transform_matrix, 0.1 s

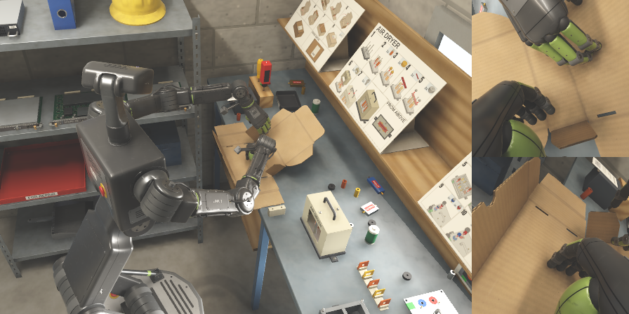R 573 62 867, 1 1 -100, 36 93 1, 76, tips 16 2 124, 21 90 126, 4 94 125, -12 95 122, -27 95 107. L 679 181 940, 40 34 -85, -14 94 31, 58, tips 15 -10 125, 21 -83 125, 4 -83 125, -12 -84 122, -27 -86 110. Base. Camera -280 -985 2121, 44 60 -67, 83 -56 4
right matrix: -0.931 0.364 0.006 0.573 0.364 0.931 0.008 0.062 -0.002 0.010 -1.000 0.867; gripper: 0.076; thumb: 0.016 0.002 0.124; index: 0.021 0.090 0.126; middle: 0.004 0.094 0.125; ring: -0.012 0.095 0.122; little: -0.027 0.095 0.107
left matrix: -0.905 -0.143 0.401 0.679 0.003 0.940 0.341 0.181 -0.426 0.310 -0.850 0.940; gripper: 0.058; thumb: 0.015 -0.010 0.125; index: 0.021 -0.083 0.125; middle: 0.004 -0.083 0.125; ring: -0.012 -0.084 0.122; little: -0.027 -0.086 0.110
base: 0.000 0.000 0.000

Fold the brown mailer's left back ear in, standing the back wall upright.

right matrix: -0.930 0.368 -0.004 0.571 0.368 0.930 -0.008 0.057 0.001 -0.008 -1.000 0.851; gripper: 0.077; thumb: 0.015 0.001 0.124; index: 0.021 0.093 0.126
left matrix: -0.905 -0.151 0.397 0.680 -0.005 0.939 0.344 0.177 -0.425 0.310 -0.851 0.913; gripper: 0.050; thumb: 0.015 -0.013 0.125; index: 0.021 -0.078 0.125; middle: 0.004 -0.078 0.125; ring: -0.012 -0.079 0.122; little: -0.027 -0.083 0.110
